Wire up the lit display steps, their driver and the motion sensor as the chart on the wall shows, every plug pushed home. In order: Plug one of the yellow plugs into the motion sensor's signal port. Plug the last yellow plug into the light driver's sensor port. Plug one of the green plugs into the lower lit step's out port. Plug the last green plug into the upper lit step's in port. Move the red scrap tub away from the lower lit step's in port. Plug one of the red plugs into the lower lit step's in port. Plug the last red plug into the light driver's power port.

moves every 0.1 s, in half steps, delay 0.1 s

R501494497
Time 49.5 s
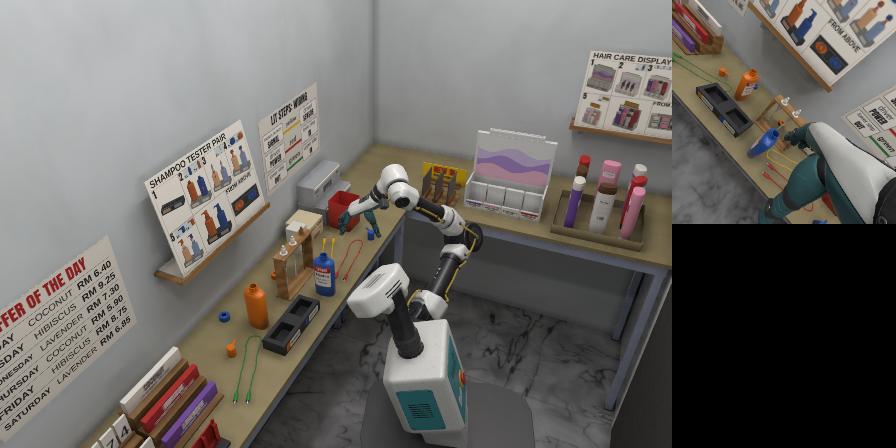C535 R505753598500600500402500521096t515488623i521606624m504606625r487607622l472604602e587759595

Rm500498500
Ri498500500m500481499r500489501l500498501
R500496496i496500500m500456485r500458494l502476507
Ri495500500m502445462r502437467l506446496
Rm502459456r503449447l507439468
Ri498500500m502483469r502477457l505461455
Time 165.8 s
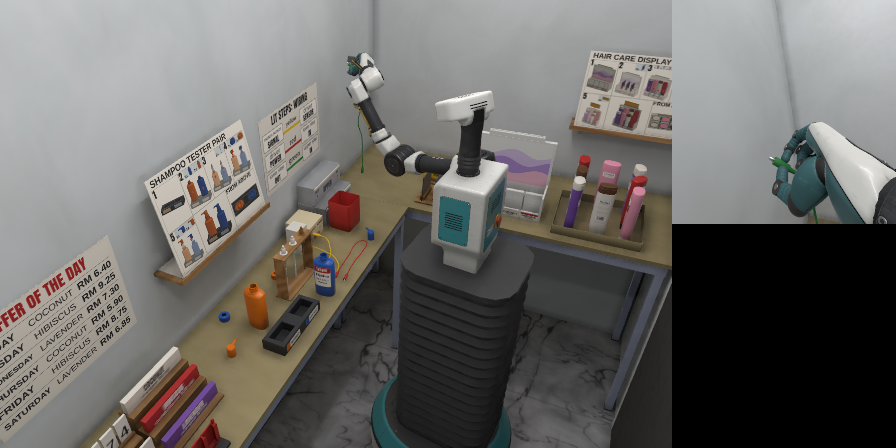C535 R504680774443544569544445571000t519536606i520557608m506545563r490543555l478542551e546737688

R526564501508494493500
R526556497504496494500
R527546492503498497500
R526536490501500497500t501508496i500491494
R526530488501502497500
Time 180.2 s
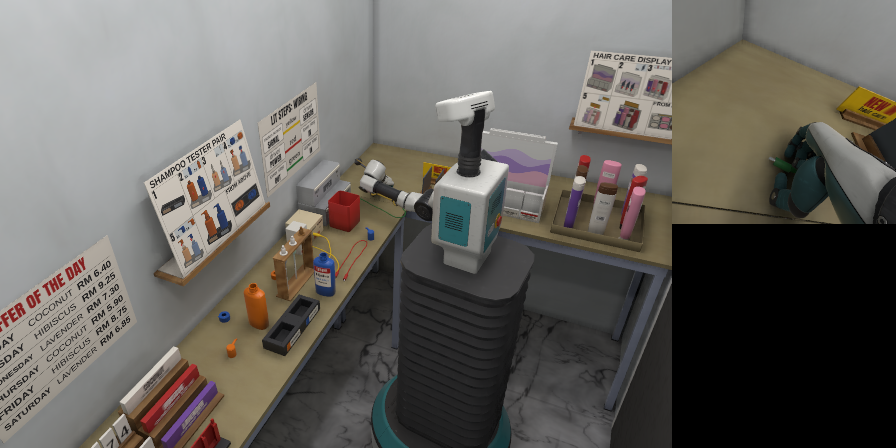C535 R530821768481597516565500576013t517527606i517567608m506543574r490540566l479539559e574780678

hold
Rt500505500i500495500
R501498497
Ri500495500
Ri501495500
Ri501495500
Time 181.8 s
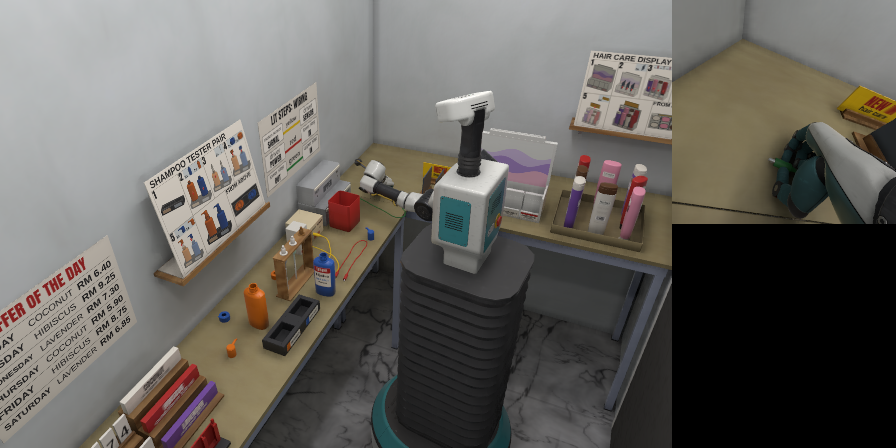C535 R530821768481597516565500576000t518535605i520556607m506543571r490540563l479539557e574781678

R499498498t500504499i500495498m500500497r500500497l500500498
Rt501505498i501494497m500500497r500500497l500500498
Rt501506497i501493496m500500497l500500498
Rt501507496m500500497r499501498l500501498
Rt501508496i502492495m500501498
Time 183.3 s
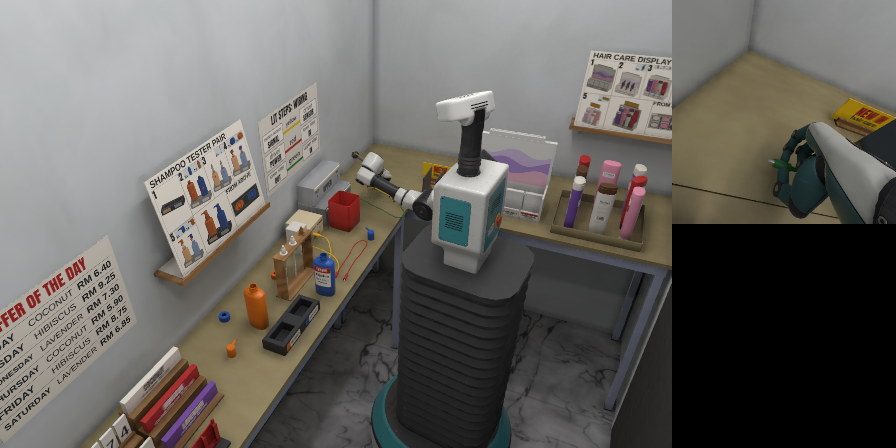C535 R526809764481597514561500579001t517535606i521555608m507545562r490543556l478542551e571780677

R437444440497482497500
R440448443497484497500
R448456451499484496500
R459462460499486496500
R469468469499490498500
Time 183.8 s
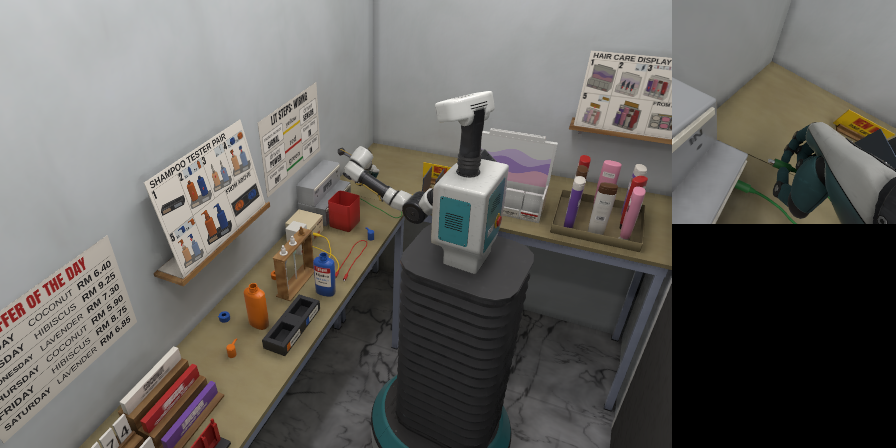C535 R511797751482598510549500587001t517535606i519555608m507545562r490543556l478542551e561778670

R482476481500494500500
R492488490
hold
R501496497
hold
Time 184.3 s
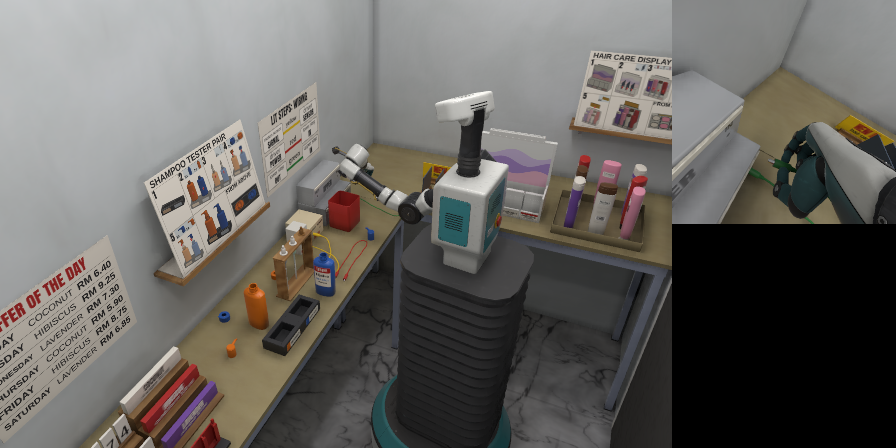C535 R507793747483598509544500590001t517535606i519555608m507545562r490543556l478542551e558777668

R497496499
R478496508500502500500
R458494518500504500500
R447492524500506500500
R447492524501506502500
R456494521t502511495i501490494
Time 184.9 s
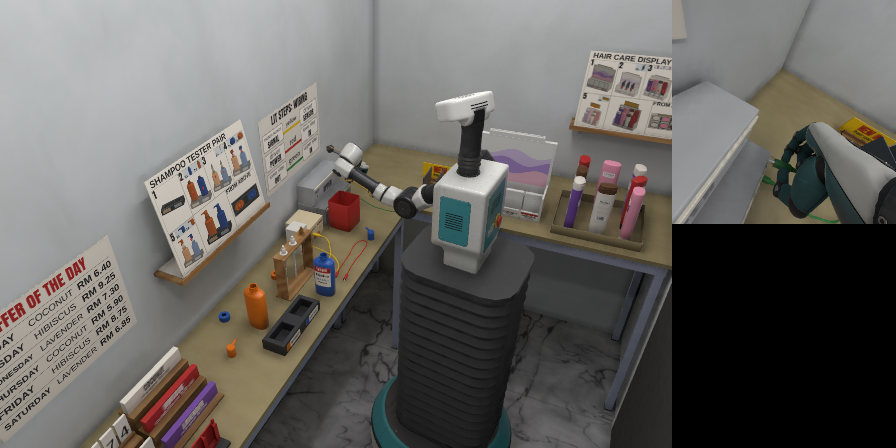C535 R500793750483598509546500589001t517535606i519555608m507545562r490543556l478542551e552770670

R469494514501502502500t503513493i502488492
R481494507t503515492i503487491
R488494502t502510495i502490494
R492496501t501508496i502492495
R492496501
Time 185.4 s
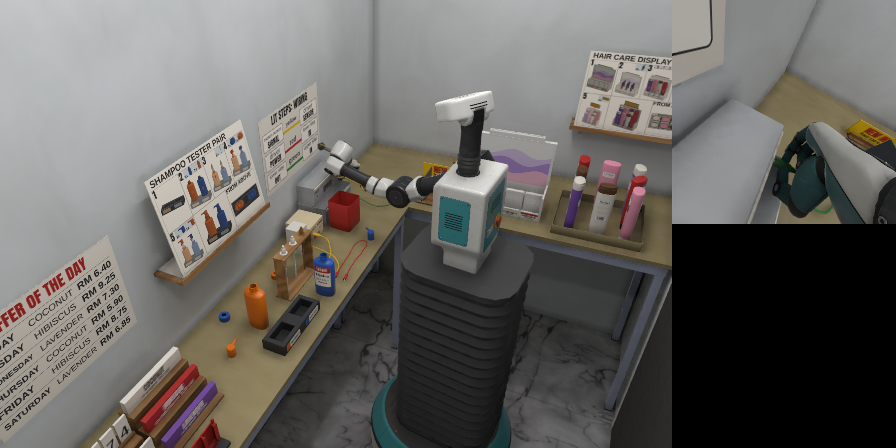C535 R492792754483598509548500588000t518535606i519555608m507545562r490543556l478542551e546762672

R493494503
R492494501
Rt502510495i501489494
Rt502512494i501488493
Rt503514492i502486491
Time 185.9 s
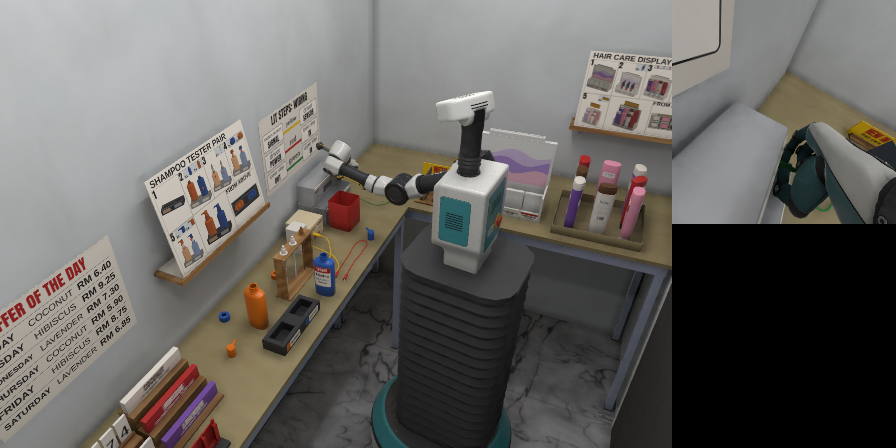C535 R491792755483598509548500588001t517535606i520556608m507545562r490543556l478542551e545759673

Rt503516491i502484490
Rt503518490i503483489
Rt503518489i504483488
R497496499500502500500
R494496500500504500500
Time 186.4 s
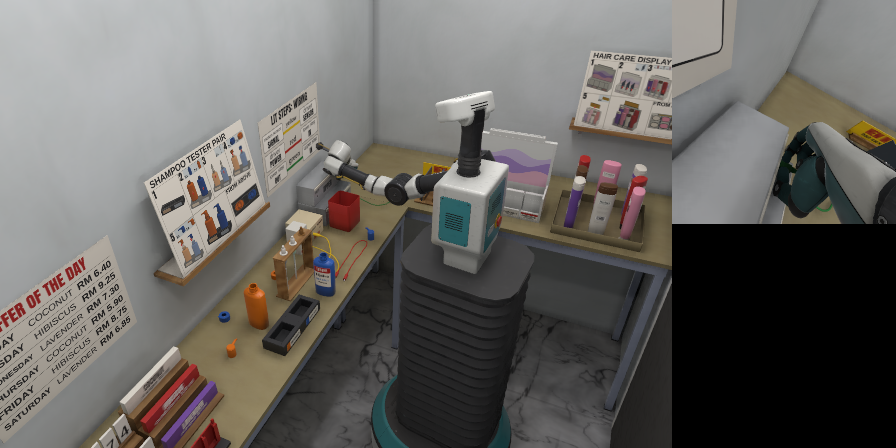C535 R491792755482598509548500588000t517535606i519555608m507545562r490543556l478542551e545759673

R491494499500508500500
R489492500501510502500
R487490500501510502500
R485492499
R485494499502502499500
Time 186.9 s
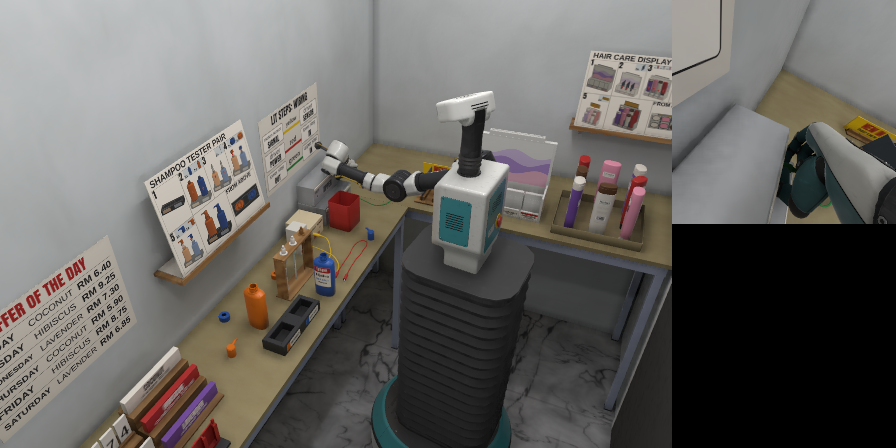C535 R490792755483598510554500584000t516536606i519555608m507545562r490543556l478542551e543755674

R485498501
R486498503
R489498504
R493496505
hold
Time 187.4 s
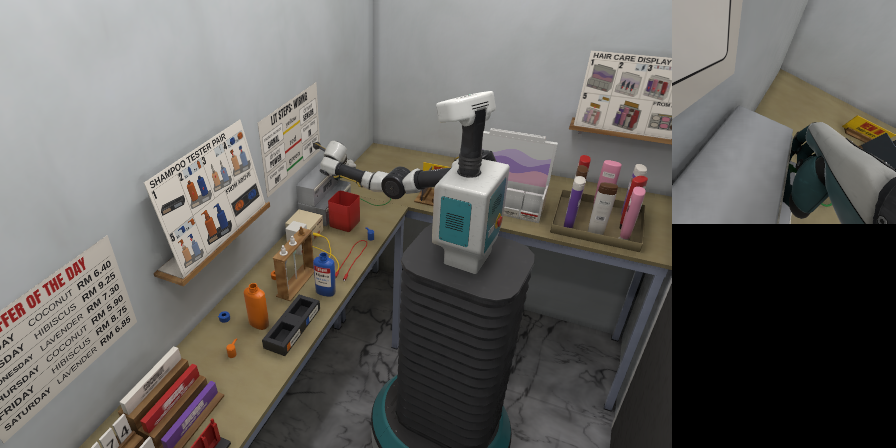C535 R489792755484598511555499584000t515536605i519556608m507545562r490543556l478542551e542753674

R494492502
R492492501
R491492499
Rt506518490
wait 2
R497494497
R501496497
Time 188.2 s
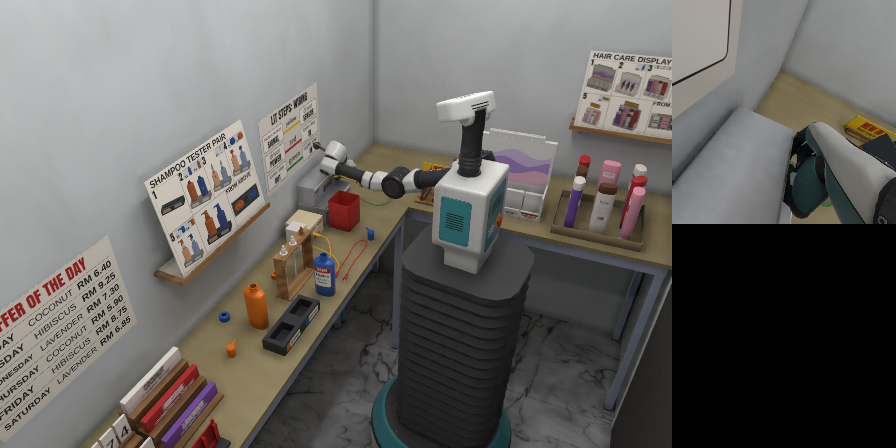C535 R489792755484598511555500584000t515536606i519556608m507545562r490543556l478542551e542753674

R505496496500494500500
R509496495500490500500
R507496495500492500500
Rt505516491i504484489
Rt504517490i504483488
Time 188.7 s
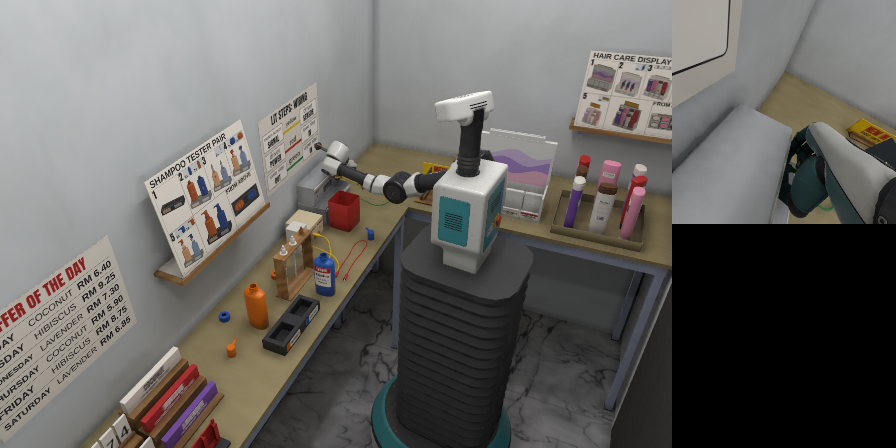C535 R489792755483598510550500587000t518535606i519555608m507545562r490543556l478542551e544757673

Rt503513493i503487491
Rt503514493
Rt501507497i501493496
R499496498t500501500i500499500
R497496497t500498500i500502500
Rt500496500i499504500
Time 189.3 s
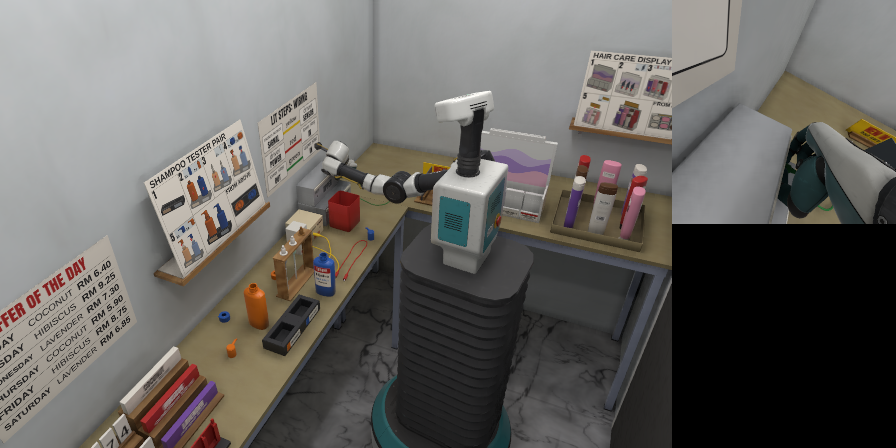C535 R490792755483598510550500586001t518534606i518556608m507545562r490543556l478542551e544757673

R502492495t500490500i499511499m500499503r500499502l500499501
R508482493i498512499m500498507r500497503l501497503
R519470489t499497500i499507499m500499508r500498506l501498505
R532464482m500499507r500499504
R534470481i500499500m500500505l500500502
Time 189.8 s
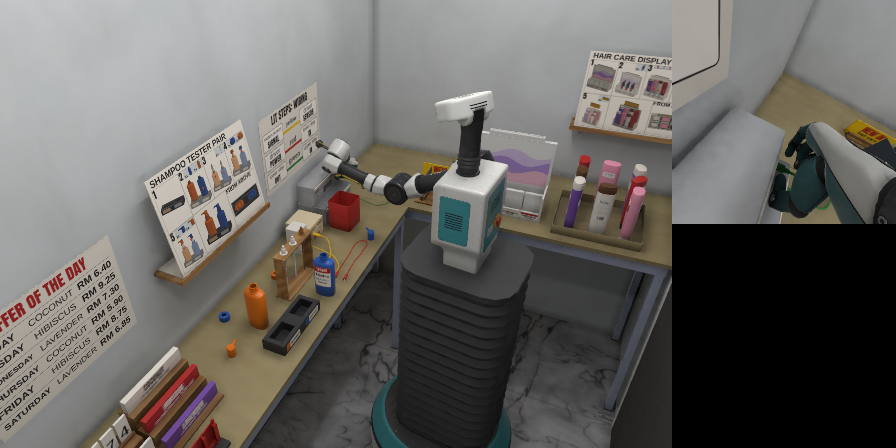C535 R492789754483598510550500586015t518526606i517568607m507544569r490540560l479539555e545759673

R520484486r500500502l500500503
Rm500500502
Rr500500502l500500503
Rr500500502
R500494494500496500500r500500502
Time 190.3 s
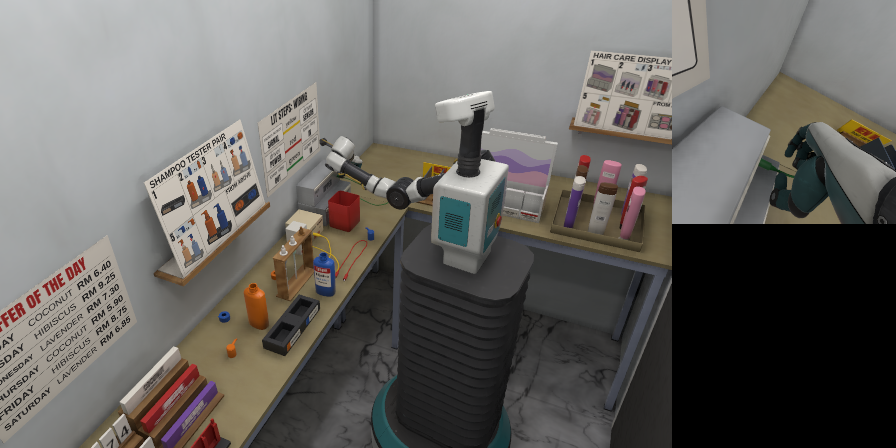C535 R495787752483598510550500586013t517527606i517567607m507543574r490540564l478539558e547763672

R500490470501476502500r500500502
R498488443501456504500
R498486430502442506500
R496486433502438506500
R497488439500436506500
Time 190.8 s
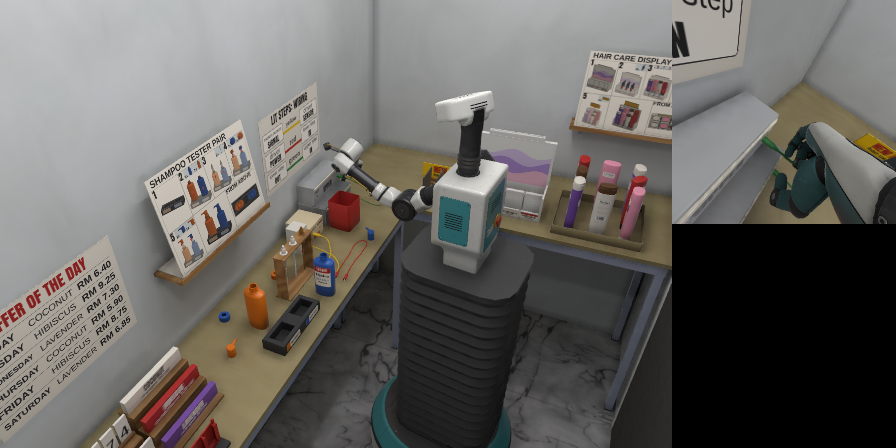C535 R494785742478597505522500598013t517527606i517567607m507543574r490540566l478539559e551772666

R497490441500434506500
R498488443498434507500
R496488444498436505500
R495486442498436505500
R495488442498434505500
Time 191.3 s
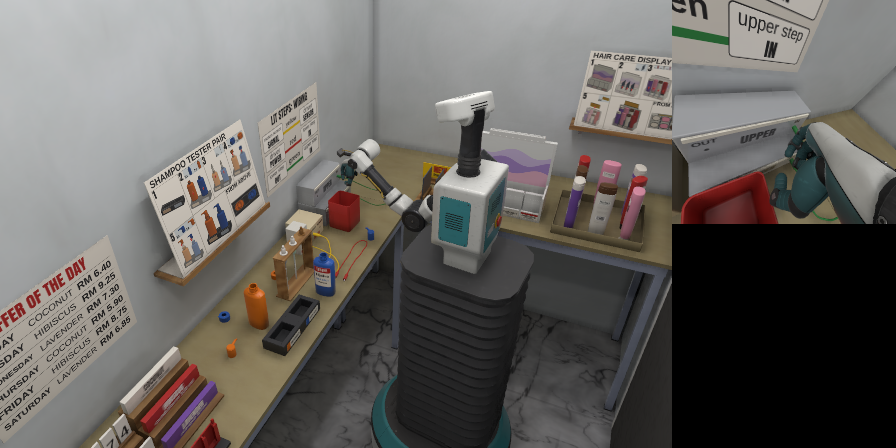C535 R493783727474596491466500594013t517527606i517567607m507543574r490540566l478539559e560782662

R495488442496436506500
R494488445496440506500
R494488449495448504500
R495490453495454504500
R497490458494464502500
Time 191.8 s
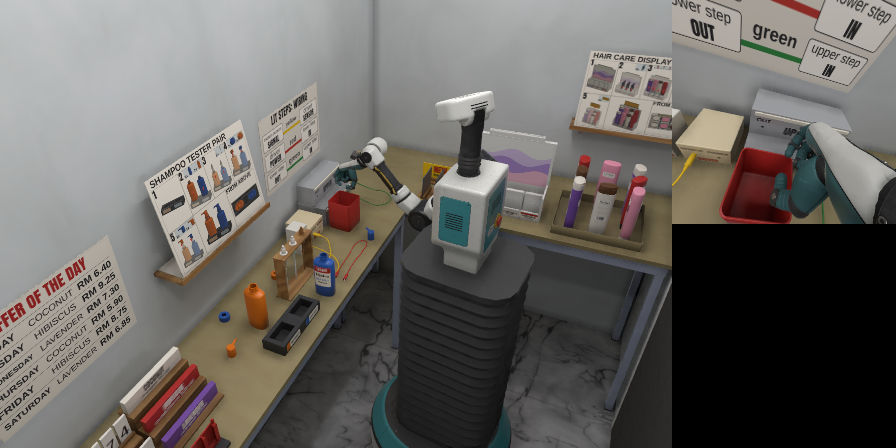C535 R492781713479595476424500565013t517527606i517567607m507543574r490540566l478539559e567784666

R498492465496474501500
R497492475498484501500
hold
hold
hold
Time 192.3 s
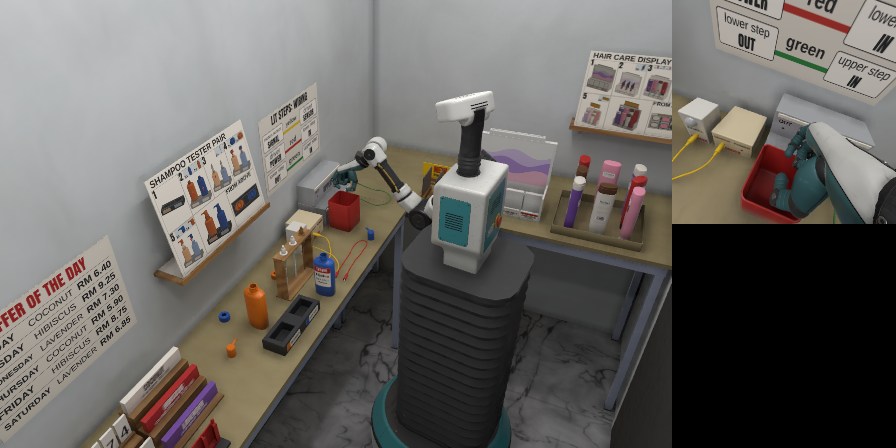C535 R492780707482594471414500552013t517527606i517567607m507543574r490540566l478539559e567784667

hold
Rt500497503i499505503m499501503
Rt501482513i499523508m498509519r499500509l500500502
Rt500461514i501544506m497538539r497517537l500501522
Rt498445499i502544500m501569534r494556547l496530545
Rt497458491i502532493m501572516r497580530l490572532
Rt498475485i503517493m499551496r499568504l488580503
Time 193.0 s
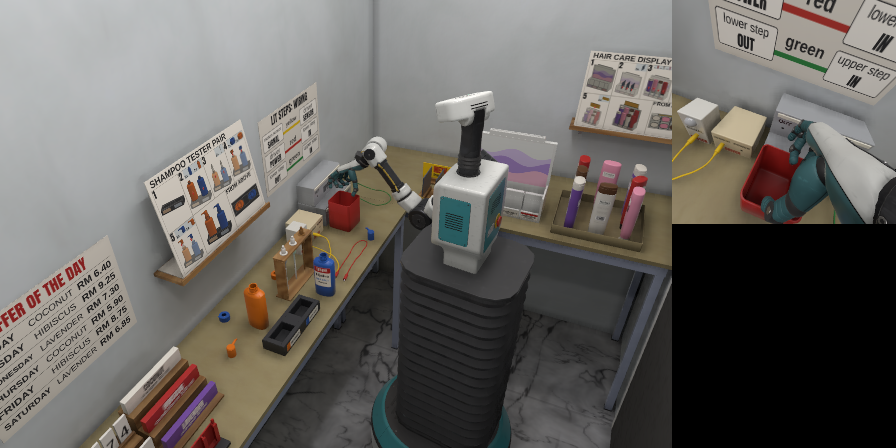C535 R492780707482594471415500552089t517489621i518611615m506576613r487557604l478541585e567784667

Ri502511495m499522494r503535492l495551484
Rm499510495r502516492l500521483
Rt500502501i500499502m499499502r501503500l503503497
R496514489500498500500t500504505i500495505m499497504l502500500
R490534478500494500500t500504504r500497503l501499502
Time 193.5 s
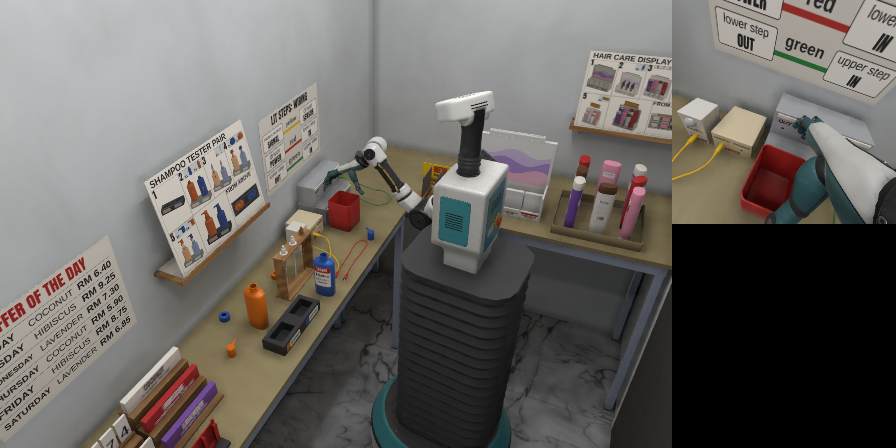C535 R492780707482594471415500552096t515464607i521629608m504628609r488628607l470622587e567784667

R489550476500494500500i500499501m500501500
R494550483500496500500t500506503i500495502m500497501
R497544491t500501501i500498501m500499500
R500532494501498502500t500504503i500495503m500497502
R501518497t500509505i500494504m500496502
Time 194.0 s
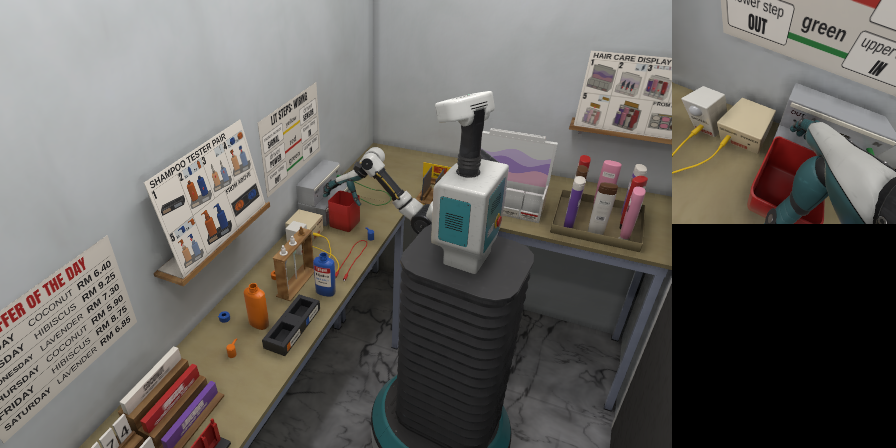C535 R490790704483594470413500549096t515471613i521622613m504624613r488625609l471621588e569787662

R501506497t500498499i500502499m500501500
hold
hold
hold
Rt500504503i500495504m500495504r500495504l501496505
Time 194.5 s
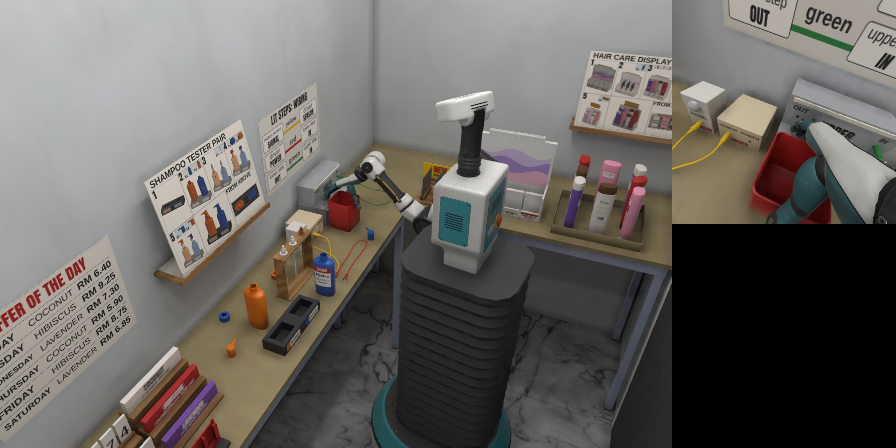C535 R490793704483594470413500548096t515470612i521623612m504624614r488625609l471621588e571788661

Rt500505503
Ri500494504m500494504r500495504l501495505
Ri500494504m500494504r500495504l500495505
Ri500495504m500495504r500495503l500499500
Rt500501501i500495503m500495503r500494504
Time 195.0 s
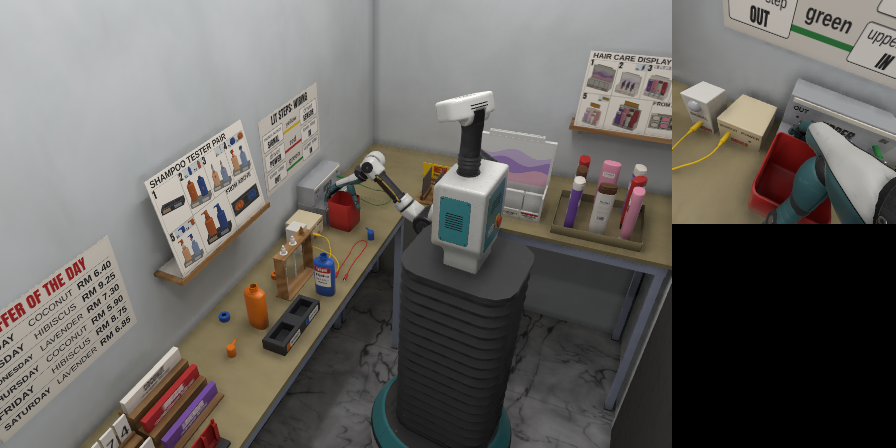C535 R490793704483594470413499548096t515474615i521617617m504618619r488619614l472615595e571788661

Rt500503502i500494504m500494503r500495503l500502498
Rt500504503i501493504m500494503r500495503
Rt500505503i501493504m500495503r500495503l500502499
Rt500505502i500497501m500495502r500495503
Rt500504502m500495501r500495502
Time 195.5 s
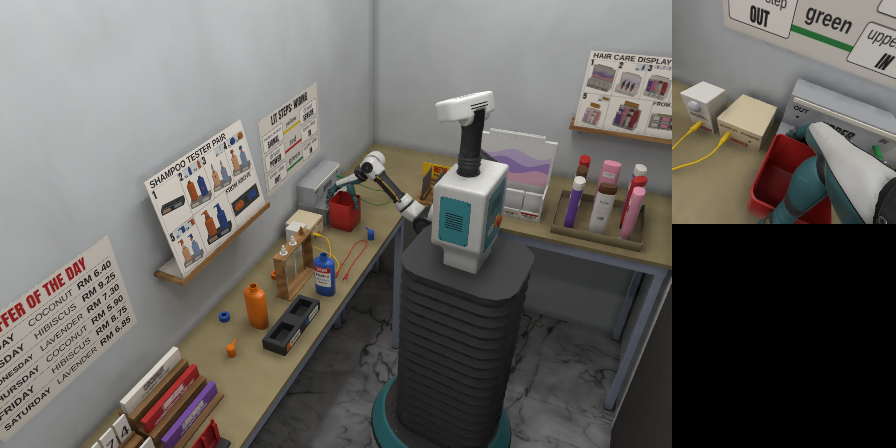C535 R490793704483594470413499548096t515479618i521608623m504609624r488611620l472616593e571788661

Rt500501500m500495500r500494501
Rm500494501r500495500
Rm500494500r499495500
Rt500499500m500494500r499495500
Rt500499500m500495500r500495500
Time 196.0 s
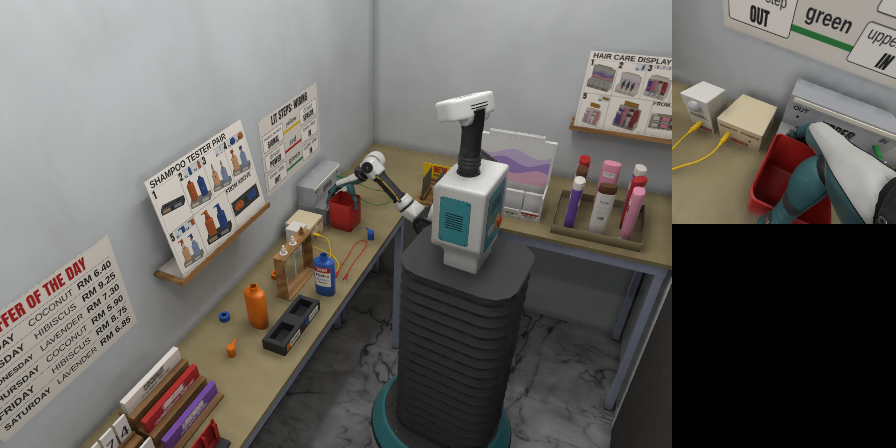C535 R490793704483594470413500548096t515482619i521608623m504600625r488602622l472617593e571788661

Rt500501500i500499500m500499500r500498500l500499501
Rt500513504i500493502m500497500
Rt500524505i500488503m500494500
Rt500527505i500486503m500491500l500499501
Rt500522504m500489501r500493501
Rt499523504i499484504m500484500l500499501
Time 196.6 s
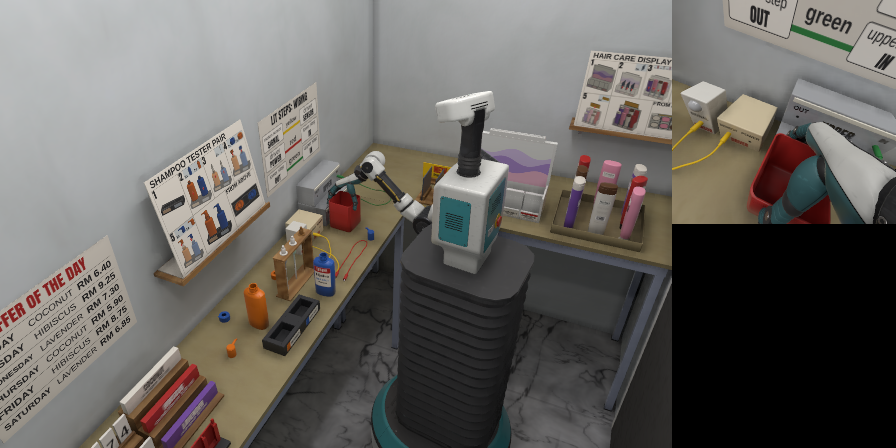C535 R490793704483594470413500548096t516490622i521603624m504600625r487600621l472615594e571788661

R501488497l500499501
R502478499t498523504r501493501
R509472512
R517474530500498500500t498525504r501495501l500499501
R527482550
